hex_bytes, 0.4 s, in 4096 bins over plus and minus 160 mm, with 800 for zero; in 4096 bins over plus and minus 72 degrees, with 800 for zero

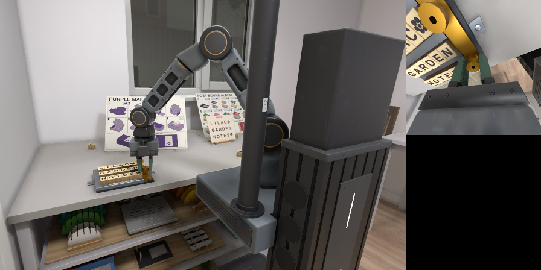R -200 330 761, 1 100 -1, 99 -1 15, 25. Base. Camera 1119, 1 26 97, 100 -3 0

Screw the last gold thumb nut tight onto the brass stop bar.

7FD7FE8028077FBCC6C6C800800800
